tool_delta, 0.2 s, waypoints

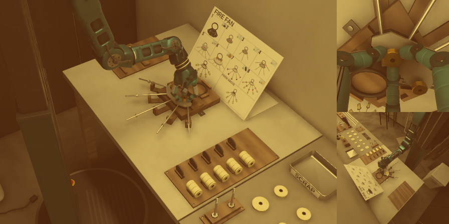R 82 1257 1318, 0 100 1, -84 -1 54, 20, tips 0 -18 152, 16 9 152, -16 9 152. Base. Camera 1324, 1 71 70, 100 -1 0

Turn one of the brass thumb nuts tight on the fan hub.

R500499502501500563485t500516492i481489489m520488488 B500500500
